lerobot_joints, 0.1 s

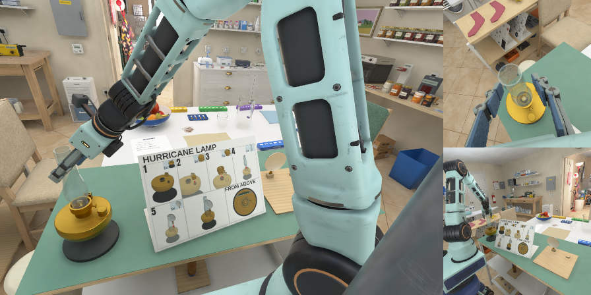R joints -38 18 -3 118 80 21 79, 448 419 284, 30 63 -72, 91 -42 1, 63. Torso joints 404. Base. Camera -82 209 635, 81 -29 -51, -29 -95 8
{"j1.pos": -38.4, "j2.pos": 18.1, "j3.pos": -2.8, "j4.pos": 117.6, "j5.pos": 80.5, "j6.pos": 20.7, "j7.pos": 78.8, "grip.pos": 45, "t1.pos": 404.2, "forward.pos": 0.0, "left.pos": 0.0, "turn_left.pos": 0.0}

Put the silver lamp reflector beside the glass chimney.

{"j1.pos": -38.4, "j2.pos": 18.1, "j3.pos": -2.8, "j4.pos": 117.6, "j5.pos": 80.5, "j6.pos": 20.7, "j7.pos": 78.7, "grip.pos": 49, "t1.pos": 404.2, "forward.pos": 0.0, "left.pos": 0.0, "turn_left.pos": 0.0}
